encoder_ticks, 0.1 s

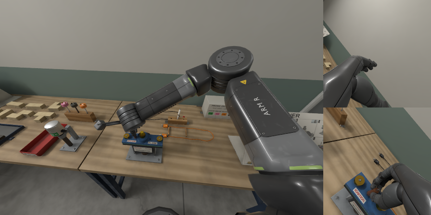R joints 113 12 -115 110 66 -70 106, 440 20 1000, -1 -1 -100, 100 0 -1, 5, tips 15 35 124, 24 54 125, 6 56 125, -10 40 65, -21 39 59. L joints 25 120 34 141 -113 50 -20, 333 185 1447, 71 -70 -8, -70 -68 -19, 96, tips 15 12 123, 21 -106 124, 4 -106 125, -13 -107 122, -28 -104 102. Torso joints 325. Base. Head -15 38. Camera 83 -20 1428, 75 -21 -63, -26 -97 1
3337,2179,740,3301,2797,1249,3253,5,15,35,124,24,54,125,6,56,125,-10,40,65,-21,39,59,2331,3412,2432,3651,757,2618,1826,96,15,12,123,21,-106,124,4,-106,125,-13,-107,122,-28,-104,102,325,0,0,2048,1877,2480

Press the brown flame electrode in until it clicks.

3337,2179,740,3301,2797,1249,3253,0,16,49,119,23,49,123,6,49,122,-10,40,62,-20,39,56,2331,3412,2432,3651,757,2618,1826,96,15,12,123,21,-106,124,4,-106,125,-13,-107,122,-28,-104,102,326,0,0,2048,1877,2479
